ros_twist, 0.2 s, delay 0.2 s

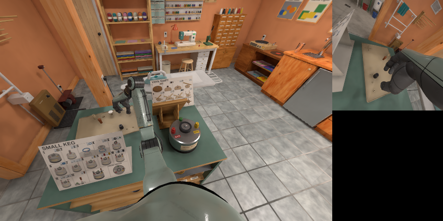R 506 490 272, 0 3 -100, -6 100 3, 38, tips 19 28 148, 31 85 150, 8 85 150, -13 49 80. Base. Head 21 45. Camera 106 30 816, 66 25 -71, 36 -93 0

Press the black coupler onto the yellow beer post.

twist: {linear: {x: 0.000, y: -0.002, z: -0.105}, angular: {x: 0.00, y: 0.00, z: 0.00}}
gripper: {position: 0.038}
thumb: {thumb_x: 0.000, thumb_y: 0.000, thumb_z: 0.000}
index: {index_x: 0.000, index_y: 0.000, index_z: 0.000}
middle: {middle_x: 0.000, middle_y: 0.000, middle_z: 0.000}
ring: {ring_x: 0.000, ring_y: 0.000, ring_z: 0.000}
cmd_vel: {linear: {x: 0.000, y: 0.000}, angular: {z: 0.00}}
head: {pan: 0.00, tilt: 0.00}
